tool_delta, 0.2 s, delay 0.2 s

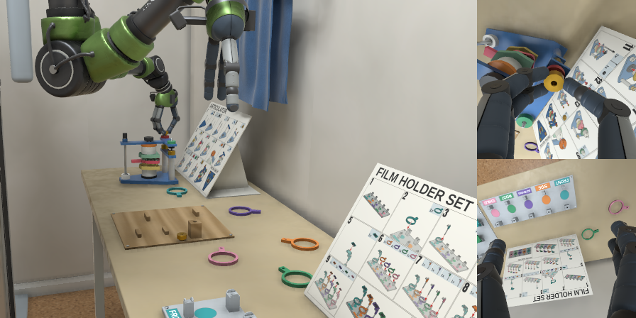R -22 80 816, -1 100 0, -21 -1 98, 126, tips 0 -75 146, 12 74 147, -12 74 147. L -258 313 1867, -2 100 -2, 71 3 71, 16, tips 0 16 143, 12 -17 146, -12 -17 145. Base. Camera 481, 1 22 98, 100 -3 0

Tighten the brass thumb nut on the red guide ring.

R500500500t500500500i500500500m500500500 L497500502500503605485t500482492i500517493m500516494 B500500500
